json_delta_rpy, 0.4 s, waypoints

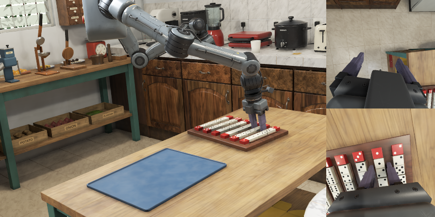R 570 -425 860, 18 11 -98, 48 -88 -1, 36. L 580 255 1057, 41 7 -91, 33 -94 7, 94. Base. Camera -57 -2026 1434, 14 95 -27, 98 -17 -8

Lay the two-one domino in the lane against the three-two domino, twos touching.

{"right": {"position": {"x": -2.8, "y": 1.5, "z": 27.8}, "rotation": {"roll": 0.1, "pitch": -0.1, "yaw": 0.1}, "grip": 0.45}, "left": {"position": {"x": 0.0, "y": 0.1, "z": 0.1}}, "base": {"forward": -0.1, "left": -0.1, "turn_left": 0.0}}
